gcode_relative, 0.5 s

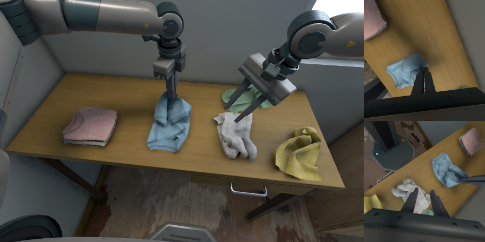R 495 -105 997, 0 34 -94, 70 67 24, 40. L 601 103 946, 0 1 -100, 95 -33 -1, 4. Base. Head 7 53. Camera 130 8 1413, 60 7 -80, 12 -99 0

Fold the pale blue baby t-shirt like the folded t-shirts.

T2 G91 G1 X31.5 Y4.1 Z-35.8 A-0.2 B0.2 C5.2 S0.0
